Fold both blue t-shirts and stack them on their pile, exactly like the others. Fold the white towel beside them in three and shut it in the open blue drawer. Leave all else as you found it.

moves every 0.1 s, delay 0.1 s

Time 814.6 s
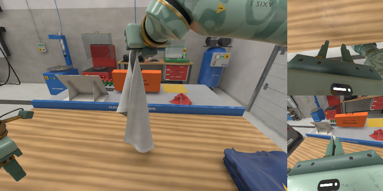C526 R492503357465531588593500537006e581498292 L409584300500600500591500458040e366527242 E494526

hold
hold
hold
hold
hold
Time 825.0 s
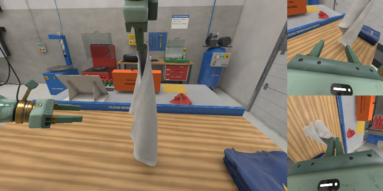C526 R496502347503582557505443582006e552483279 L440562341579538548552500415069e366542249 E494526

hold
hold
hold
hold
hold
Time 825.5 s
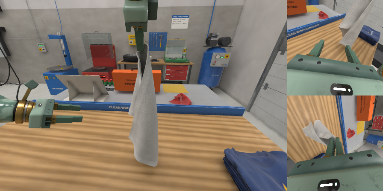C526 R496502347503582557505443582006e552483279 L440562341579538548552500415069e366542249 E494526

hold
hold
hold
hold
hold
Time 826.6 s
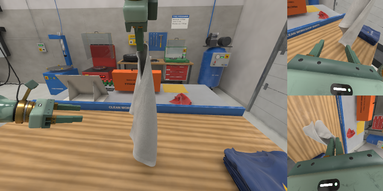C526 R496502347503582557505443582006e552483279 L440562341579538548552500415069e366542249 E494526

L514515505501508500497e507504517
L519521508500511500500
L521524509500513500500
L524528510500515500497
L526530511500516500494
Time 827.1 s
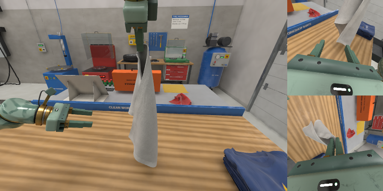C526 R496502347503582557505443582006e552483279 L448572345587537533536500407063e370545259 E494526

L527530511500516500500
L526530511500516500500
L524528510500515500500
L522526509501514500496
L519523508501511501500
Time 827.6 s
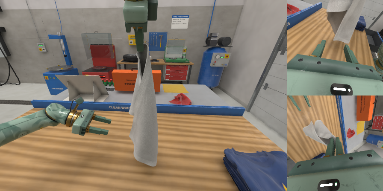C526 R496502347503582557505443582006e552483279 L462588351593536505506500400056e386555278 E494526

L515518506500509501500
L508510503
hold
L500499499500500500500
hold
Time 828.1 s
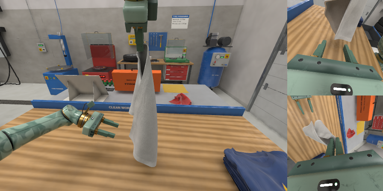C526 R496502347503582557505443582006e552483279 L467595353593537495495500400056e399559287 E494526

hold
hold
hold
hold
hold
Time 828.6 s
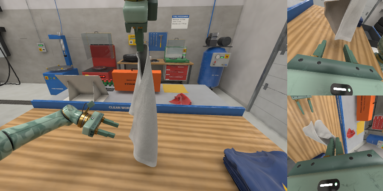C526 R496502347503582557505443582006e552483279 L467594353593537495495500400056e399559287 E494526

hold
hold
hold
hold
hold
hold
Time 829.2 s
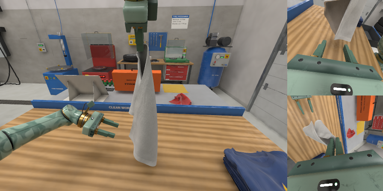C526 R496502347503582557505443582006e552483279 L467594353593537495495500400056e399559287 E494526

hold
hold
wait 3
L507501499
L515504498
L519505498
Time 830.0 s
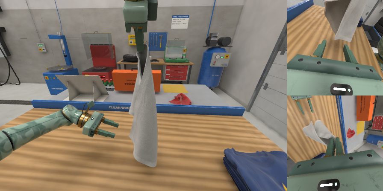C526 R496502347503582557505443582006e552483279 L468595353593537495495500400056e399559287 E494526

L518504498
L517504497
L517505497e506500504
L518505498e507499504
L518504498501501501500e507502504
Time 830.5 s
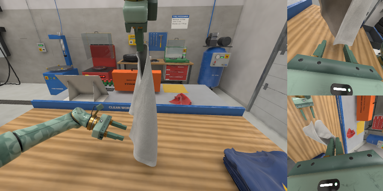C526 R496502347503582557505443582006e552483279 L478598352593537495495500400056e402560288 E494526

L518505497e508504503
L516505498500500500500e507503503
L510502498e504502502
hold
hold
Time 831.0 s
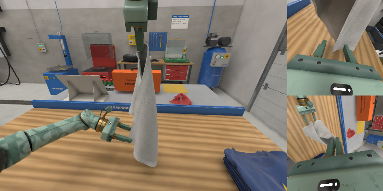C526 R496502347503582557505443582006e551483279 L487600351593538494494500400056e406561290 E494526

hold
L500499500
hold
hold
L500499499500500500489
hold
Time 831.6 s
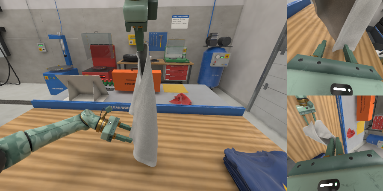C526 R496502347503582557505443582006e552483279 L487600351593537495494500400055e406561290 E494526

hold
hold
L500500500500500500489
hold
hold
L500499499500500500489
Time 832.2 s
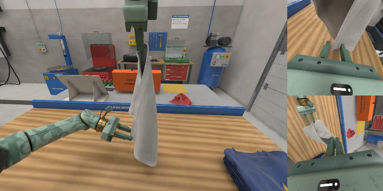C526 R496502347503582557505443582006e552483279 L486600351593537495494500400034e406561290 E494526

hold
hold
L500500499500500500490
L500500499500500500490
L500499500500500500497
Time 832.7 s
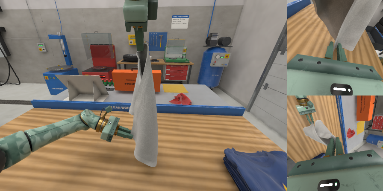C526 R496502347503582557505443582006e552483279 L486600351593537495494500400013e406561290 E494526

L500499500
hold
L500500499500500500495
L500499499500500500495
hold
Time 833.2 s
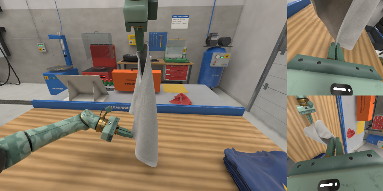C526 R496502347503582557505443582006e552483279 L486600351593537494494500400003e406561290 E494526

hold
hold
hold
hold
hold
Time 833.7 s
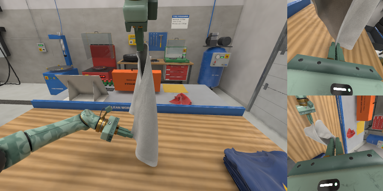C526 R496502347503582557505443582006e552483279 L486600351593537494494500400003e406561290 E494526

hold
hold
hold
hold
hold
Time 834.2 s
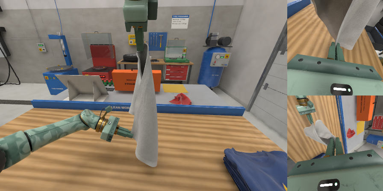C526 R496502347503582557505443582006e552483279 L486600351593537495494500400003e406561290 E494526

hold
hold
hold
hold
hold
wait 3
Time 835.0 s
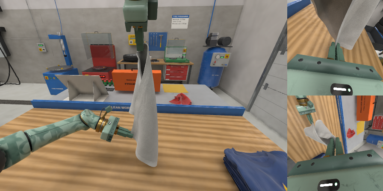C526 R496502347503582557505443582006e552483279 L486600351593537494494500400003e406561290 E494526

hold
hold
hold
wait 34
B498500503
B491500516
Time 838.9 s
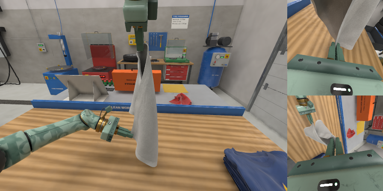C526 R496502347503582557505443582006e552483279 L486600351593537494494500400003e406561290 E494526

B481499533
B473498548
B470498553
B472498548
B480499534
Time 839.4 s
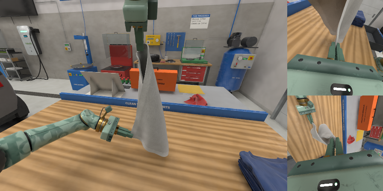C526 R496502347503582557505442582006e553483280 L486599351593537495494500400003e408561294 E494526

B491500515
hold
hold
hold
hold
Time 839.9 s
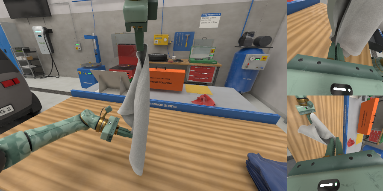C526 R496502347503582557505443582006e551483279 L486600351593537494494500400003e406561289 E494526

hold
hold
hold
hold
hold
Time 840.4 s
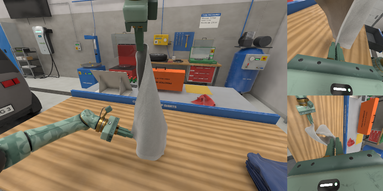C526 R496502347503582557505443582006e551483279 L486600351593537494494500400003e406561290 E494526

hold
hold
hold
hold
hold
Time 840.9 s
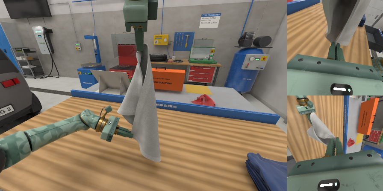C526 R496502347503582557505443582006e552483279 L486600351593537494494500400003e406561290 E494526

hold
hold
hold
hold
hold
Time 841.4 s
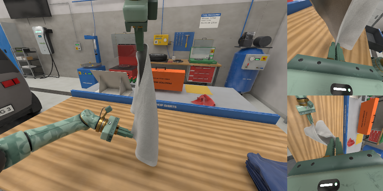C526 R496502347503582557505443582006e552483279 L486600351593537494494500400003e406561290 E494526

hold
hold
hold
hold
hold
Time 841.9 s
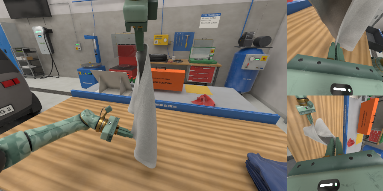C526 R496502347503582557505443582006e552483279 L486600351593537494494500400003e406561290 E494526

hold
hold
hold
hold
hold
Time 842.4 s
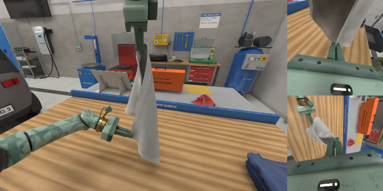C526 R496502347503582557505443582006e552483279 L486600351593537494494500400003e406561290 E494526

hold
hold
hold
hold
hold
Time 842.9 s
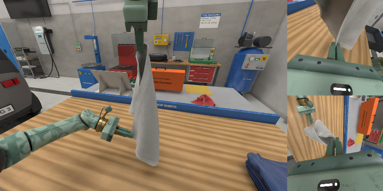C526 R496502347503582557505443582006e552483279 L486600351593537494494500400003e406561290 E494526

hold
hold
hold
hold
hold
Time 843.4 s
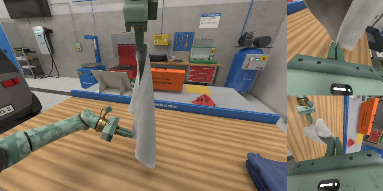C526 R496502347503582557505443582006e552483279 L486600351593537494494500400003e406561290 E494526

hold
hold
hold
hold
hold
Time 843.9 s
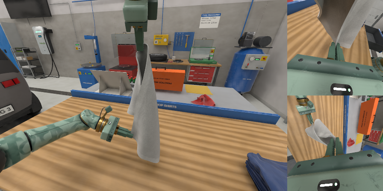C526 R496502347503582557505443582006e552483279 L486600351593537494494500400003e406561290 E494526

hold
hold
hold
hold
hold
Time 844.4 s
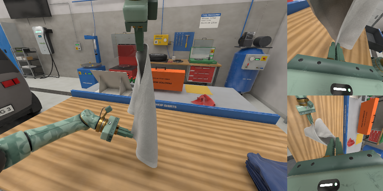C526 R496502347503582557505443582006e552483279 L486600351593537494494500400003e406561290 E494526

hold
hold
hold
hold
hold
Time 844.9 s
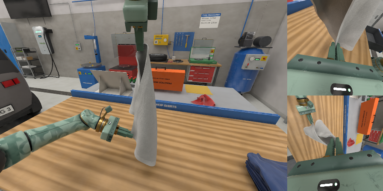C526 R496502347503582557505443582006e552483279 L486600351593537494494500400003e406561290 E494526

hold
R505502504500506504500 L501489492496498503500
R510504509501512508500 L502479484492495507500
R512505511501514510500 L503474480490494509500
R511505511501513510500 L503474480490495509500
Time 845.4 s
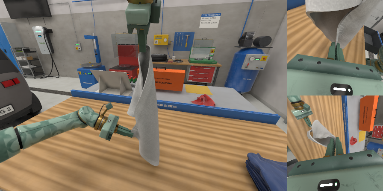C526 R499503350503582557518443580006e553483280 L487594347590543496499492400003e402557289 E494526

R511505511501513509500 L502475481489495508500
R511505511501514509500 L502475481489495508500
R511505511501514509500 L502474480490495509500
R512505511501514510500 L502474480490495509500
R512505511501514510500 L502474480489494508500
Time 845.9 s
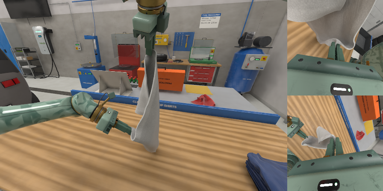C526 R505506356503582558548448571006e558486284 L488580337583556495512474404003e396540286 E494526

R511505511501514509500 L502475480489494508500e501466494
R510504511502514509500 L502475480490495509500
R511504511502514510500 L502474480490495509500
R512505511501513510500 L502474480490495509500
R512507511501513509500 L503476479490495508500
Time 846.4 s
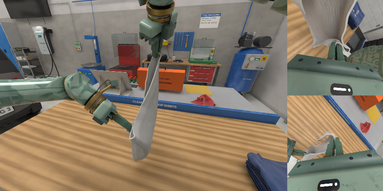C526 R511509363502581559573459554006e561488287 L489566326573567492527459413003e396522282 E494526

R511514510501514509500 L507483479490492508500
R512522509501514510500 L511491480491489509500
R513526510501513510500 L514495480492488509500
R513526510501513510500 L514496479493488509500
R512527509501513509500 L513496479493488508500
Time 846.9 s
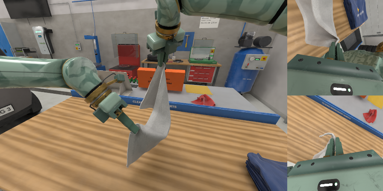C526 R517520369502581559591474533006e568493291 L494560316563577492549452427003e400508278 E494526

R511527508501513509500 L512496479492488508500e519473491
R512526509502513510500 L513496479492488509500e521472490
R513526509501514510500 L513496480493488509500
R513527509501514510500 L513495479493488509500
R511527509501513509500 L512495479492488509500
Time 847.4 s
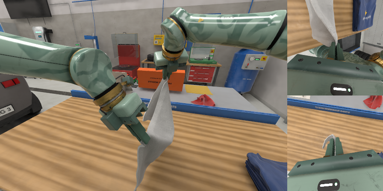C526 R524535374502580560599491508006e576501295 L501558305552585494571453448003e410495273 E494526

R511526509501513509500 L512496479492487509500
R513526509501513510500 L512496479493488509500
R512527509502513510500 L512495478493488508500
R511525509502512509500 L512495480493489508500
R507515505501508505500 L507497487495493505500
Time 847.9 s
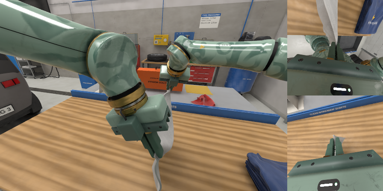C526 R530549380502579562598510484006e583510299 L507556294538592492588461472003e423484267 E494526

hold
hold
hold
hold
hold
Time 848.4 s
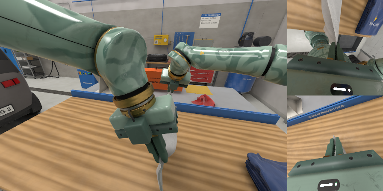C526 R531552381503579562597512480006e584512299 L509555292536593491590463477003e427482266 E494526

R500499500
E497506
E488525
E475550
E467566
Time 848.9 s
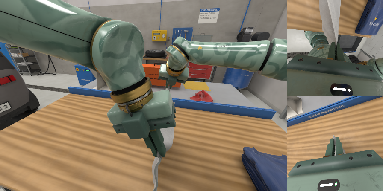C529 R527551382501579562598512482006e582511302 L507554292536593491590463479003e426481264 E493529

E469561
hold
hold
hold
hold
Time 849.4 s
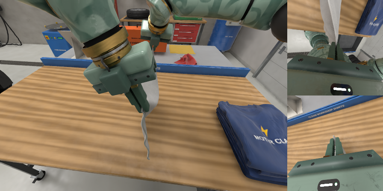C543 R509546387494579561599512494006e572506314 L499549295537593496592463490003e422476257 E486543

hold
hold
hold
hold
hold
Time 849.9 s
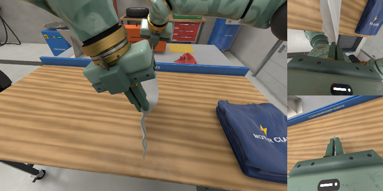C543 R508546387493579561599512495006e572506314 L499549295537593496592463490003e422476257 E486543

hold
hold
hold
hold
hold
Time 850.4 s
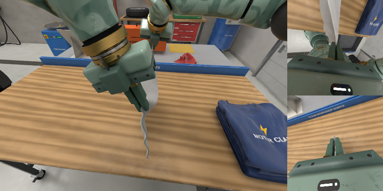C543 R508546387493579561599512495006e572506314 L499549295537593496592463490003e422476257 E486543

hold
hold
hold
hold
hold
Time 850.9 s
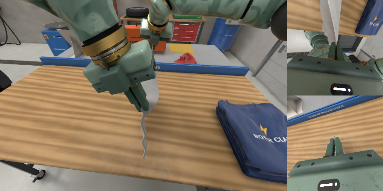C543 R508546387493579561599512495006e572506314 L499549295537593496592463490003e422476257 E486543

hold
hold
hold
hold
hold
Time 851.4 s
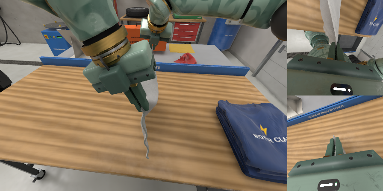C543 R508546387493579561599512495006e572506314 L499549295537593496592463490003e422476257 E486543

hold
hold
hold
hold
hold
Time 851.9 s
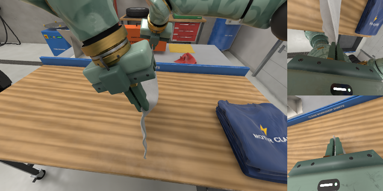C543 R508546387493579561599512495006e572506314 L499549295537593496592463490003e422476257 E486543

hold
hold
hold
hold
hold
hold
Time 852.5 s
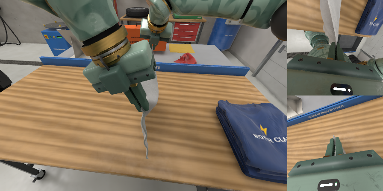C543 R508546387493579561599512495006e572506314 L499549295537593496592463490003e422476257 E486543

hold
hold
hold
hold
hold
hold
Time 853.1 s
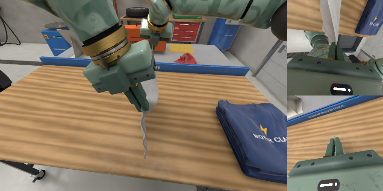C543 R508546387493579561599512495006e572506314 L499549295537593496592463490003e422476257 E486543

R500500502 L500500494500499500500e496502500
R500502504 L499501489e493502499
R500502505500500501500 L499502487e492501498
R500501505 L499501487e493501498
R501500503 L500500491
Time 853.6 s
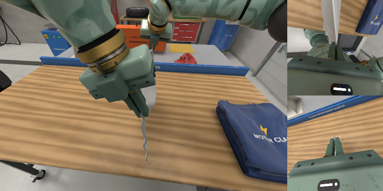C543 R508547389493579561599513495006e572507315 L499550291537593496592463491003e420477257 E486543

R500500501500500500500
hold
hold
hold
hold
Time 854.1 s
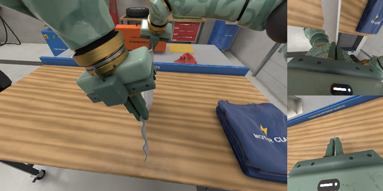C543 R508547389493579561599513495006e571507315 L499550289537593496592463491003e419477256 E486543

hold
hold
hold
hold
hold
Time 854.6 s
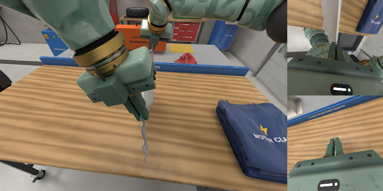C543 R508547389493579561599513495006e571507315 L499550290537593496592463491003e419477256 E486543

hold
hold
hold
hold
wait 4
R499507499 L499508500
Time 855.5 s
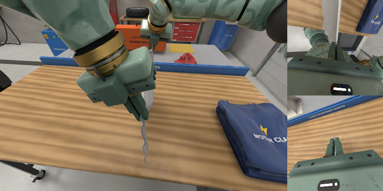C543 R508547389493579561599513495006e571507315 L499550290537593496592463491003e419477256 E486543

R498516499 L497517500
R498520500 L497520500
R498519500 L497519500
R498518499 L497519499
R497519499500500499500 L497519500
